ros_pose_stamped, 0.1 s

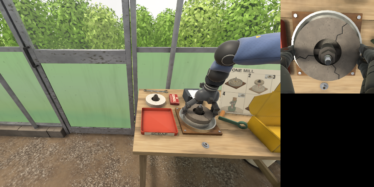R 687 -272 878, 17 0 -99, 4 -100 1, 142, tips 0 -83 177, 15 81 179, -15 80 179. Base. Head 7 32. Camera 145 4 1332, 84 10 -54, 12 -99 -1
pose: {position: {x: 0.6874, y: -0.2716, z: 0.8775}, orientation: {x: 0.996, y: 0.019, z: 0.083, w: 0.003}}
gripper: {position: 0.1416}
thumb: {thumb_x: 0.0000, thumb_y: -0.0835, thumb_z: 0.1772}
index: {index_x: 0.0152, index_y: 0.0809, index_z: 0.1789}
middle: {middle_x: -0.0152, middle_y: 0.0802, middle_z: 0.1791}
base: {forward: 0.0000, left: 0.0000, turn_left: 0.000}
head: {pan: 0.120, tilt: 0.566}

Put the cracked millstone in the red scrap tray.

pose: {position: {x: 0.6874, y: -0.2717, z: 0.8861}, orientation: {x: 0.996, y: 0.019, z: 0.084, w: 0.002}}
gripper: {position: 0.1266}
thumb: {thumb_x: 0.0000, thumb_y: -0.0615, thumb_z: 0.1812}
index: {index_x: 0.0152, index_y: 0.0634, index_z: 0.1819}
middle: {middle_x: -0.0152, middle_y: 0.0626, middle_z: 0.1821}
base: {forward: 0.0000, left: -0.0001, turn_left: 0.000}
